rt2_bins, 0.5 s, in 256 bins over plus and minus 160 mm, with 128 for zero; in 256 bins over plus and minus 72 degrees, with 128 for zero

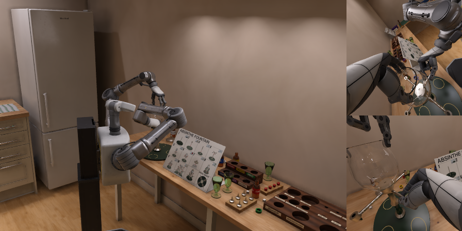R 379 319 1028, 17 69 -71, 97 -24 0, 0, tips 17 39 134, 18 58 135, 7 48 68, -11 47 60. L 414 381 1173, 0 -1 -100, -49 87 -1, 76, tips 11 -6 134, 27 -98 135, 4 -99 136, -11 -47 60. Base. Camera -147 -1698 1782, 30 91 -30, 95 -30 3

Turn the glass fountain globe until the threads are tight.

0 131 127 128 128 128 135 255 128 128 128 127 128 129 128 128 128 128 128 128 128 128 128 128 128 128 104 127 129 128 128 128 128 128 128 128 128 128 128 128 128 128
